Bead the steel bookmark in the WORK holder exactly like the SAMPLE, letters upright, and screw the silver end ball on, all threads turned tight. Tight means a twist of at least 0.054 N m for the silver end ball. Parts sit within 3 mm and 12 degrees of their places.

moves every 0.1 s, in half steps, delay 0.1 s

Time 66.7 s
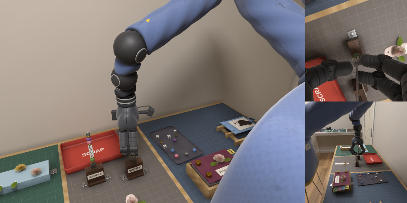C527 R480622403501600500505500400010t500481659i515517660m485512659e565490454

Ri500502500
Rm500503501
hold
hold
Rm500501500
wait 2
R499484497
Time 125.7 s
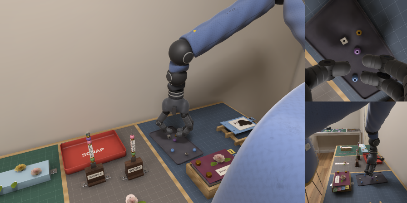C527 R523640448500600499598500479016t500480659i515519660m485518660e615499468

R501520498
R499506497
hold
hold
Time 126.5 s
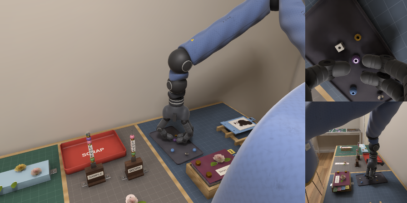C527 R524647448500600500598500479016t500480659i515519660m485518660e613503470

R499512497
R499508496
R499504496
hold
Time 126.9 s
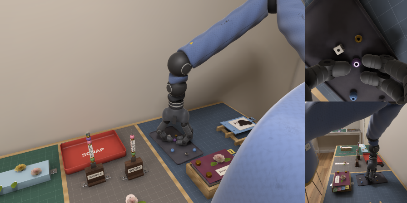C527 R523649448500600500598500479016t500480659i515519660m485518660e612504471

hold
R501498498t500506500i500496500m500496500
Rt500507499i500495500m500495500
R499498497i500495500m500495500
Rt500504500i500495500m500495500
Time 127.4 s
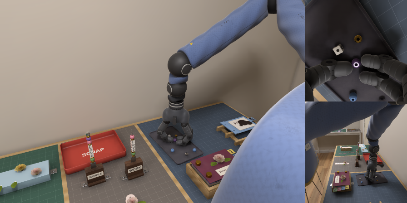C527 R524649448500600500598500479008t500485659i515515660m485515660e612504471

Rt500498500i500500499m500495500
Rm500495500
Rt500500499i500499499m500498500
Rt500503499i500497500
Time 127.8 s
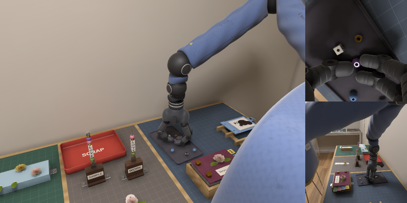C527 R523649448500600500598500479006t500484659i515515660m485509660e612504471

Rt500505498i500496499m500500499
hold
Ri500496498m500499499
R499490497i500495498
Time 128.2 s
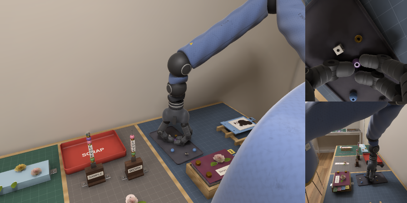C527 R523649448500600500598500479002t500486658i515514660m485509659e612504471

R499484497
R501480498
R501480498
R499480497
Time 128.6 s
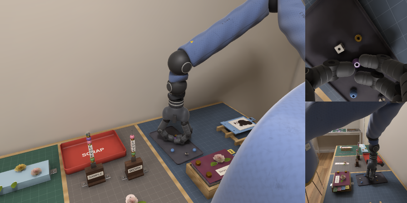C527 R524646448500600500598500479002t500486658i515514660m485508659e614503470

R499480497
R499486497
hold
hold
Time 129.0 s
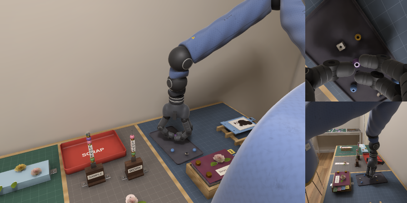C527 R524643448500600500598500479002t500486658i515514660m485508659e614501469

R499484497e508492496
R497468495e510480491
R490448486500502500500e507470485
R480434477500504500500e498464482
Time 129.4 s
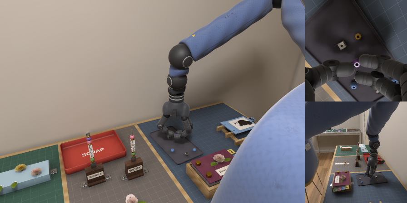C527 R523639448500600500598500479002t500486658i515514660m485508659e615497467

R465430461499508497500e479460480
R452430448499514497500e461460478
R446430442501516498500e453460476
R445430439501516498500e452460473
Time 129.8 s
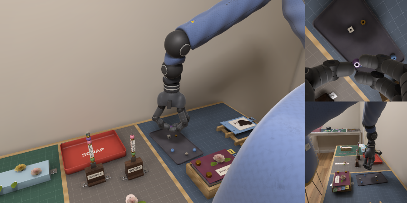C527 R515624439501600500596499472002t500486658i515514660m485508659e607487462

R445432437499516497500e452464473
R445432439499516497500e453464471
R445432439499516497500e451464469
R443434437501516498500
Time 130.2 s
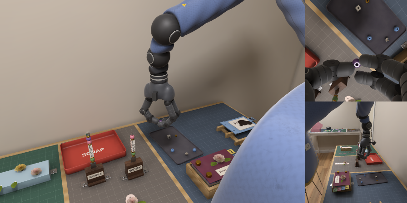C527 R503610426502600500592498460002t500486658i515514660m485508659e596478454

R442440434501514498500
R442446434499514497500
R445456437499512497500e447480469
R450468443500510500500e450484473
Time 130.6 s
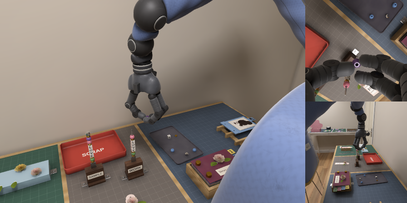C527 R491597412504600500587496450002t500486658i515514660m485508659e583471446

R458480450e456492481
R465488461e464500488
R475496473e475504494
R487500483
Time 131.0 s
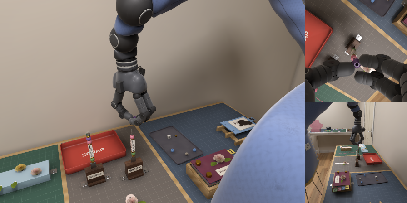C527 R483594403504600500585496447002t500486658i515514660m485508659e575470442

R495498490
hold
Rt500502500i500495497
hold
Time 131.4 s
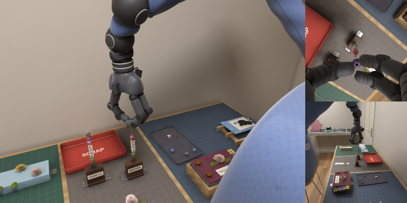C527 R482594402504600500585496447002t500486658i515514660m485508659e574470442

R499502497
R499510497
R499518497498500499500
R499520497
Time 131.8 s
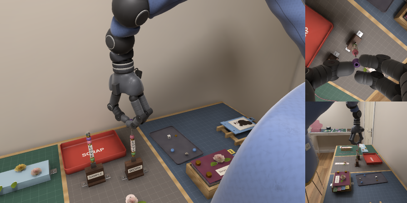C527 R482596402504600499585496448002t500486659i515513660m485508659e574471443

R499516497
R499512497
R499508496
R499506496
